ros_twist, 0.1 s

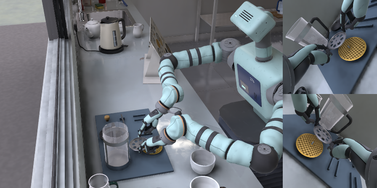R 587 15 41, 5 6 -100, 100 0 5, 0, tips 28 66 79, 23 91 103, 4 34 54. L 613 146 42, 2 -6 -100, -93 37 -4, 0, tips 28 -66 79, 23 -92 102, 5 -34 54. Base. Camera 866 1032 889, -20 -83 -52, -97 25 -2

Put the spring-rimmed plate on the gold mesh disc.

right_twist: {linear: {x: -0.072, y: 0.005, z: -0.004}, angular: {x: -0.05, y: -0.17, z: -0.02}}
right_gripper: {position: 0.000}
right_thumb: {thumb_x: 0.000, thumb_y: 0.000, thumb_z: 0.000}
right_index: {index_x: 0.000, index_y: 0.000, index_z: 0.000}
right_middle: {middle_x: 0.000, middle_y: 0.000, middle_z: 0.000}
left_twist: {linear: {x: -0.072, y: 0.009, z: -0.001}, angular: {x: -0.02, y: -0.18, z: 0.01}}
left_gripper: {position: 0.000}
left_thumb: {thumb_x: 0.000, thumb_y: 0.000, thumb_z: 0.000}
left_index: {index_x: 0.006, index_y: -0.011, index_z: 0.006}
left_middle: {middle_x: 0.000, middle_y: 0.000, middle_z: 0.000}
cmd_vel: {linear: {x: 0.000, y: 0.000}, angular: {z: 0.00}}
